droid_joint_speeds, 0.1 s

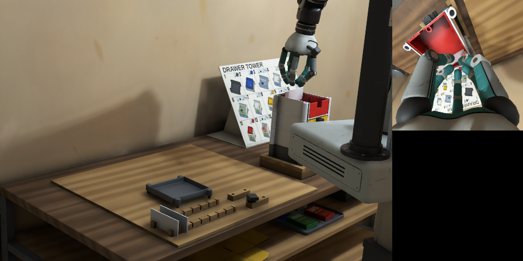R joints 11 31 87 6 56 -43, 670 -97 1083, 11 7 -99, 87 48 13, 24, tips 0 -24 146, 15 -5 146, 9 15 148, -10 15 148, -15 -5 146. Torso joints 745. Base. Camera -932 890 1447, 89 -37 -28, -37 -93 5

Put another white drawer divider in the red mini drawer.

[-0.27, -0.42, 0.65, -0.01, -0.19, -0.25, 0.83, 0.000, 0.012, 0.000, 0.013, -0.003, -0.001, 0.017, 0.009, -0.012, -0.011, 0.014, -0.012, -0.010, -0.004, 0.004, 0.000, 0.000, 0.000, 0.00]
